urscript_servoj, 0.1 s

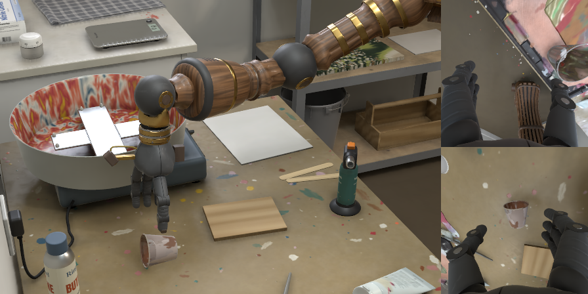R joints 40 45 52 -139 91 -70, 601 -643 116, 19 5 -98, -70 -70 -17, 101, tips 0 -60 145, 23 58 147, 0 58 147, -23 58 147. L joints 53 0 61 0 -114 90, 699 237 175, 0 0 -100, 0 -100 0, 126, tips 0 76 145, 23 -74 147, 0 -74 147, -23 -74 147. Torso joints 734. Camera 1559 -46 924, -78 -37 -51, -42 91 -1
servoj([0.6930, 0.7830, 0.9154, -2.4312, 1.5884, -1.2177]) # right
rq_move(51) # right
set_thumb([0.000, -0.060, 0.145]) # right
set_index([0.023, 0.058, 0.147]) # right
set_middle([0.000, 0.058, 0.147]) # right
set_ring([-0.023, 0.058, 0.147]) # right
servoj([0.9249, 0.0001, 1.0725, 0.0000, -1.9976, 1.5711]) # left
rq_move(0) # left
set_thumb([0.000, 0.076, 0.145]) # left
set_index([0.023, -0.074, 0.147]) # left
set_middle([0.000, -0.074, 0.147]) # left
set_ring([-0.023, -0.074, 0.147]) # left
set_torso([0.734])

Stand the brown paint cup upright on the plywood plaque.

servoj([0.6959, 0.7817, 0.9103, -2.4332, 1.5874, -1.2205]) # right
set_thumb([0.000, -0.060, 0.144]) # right
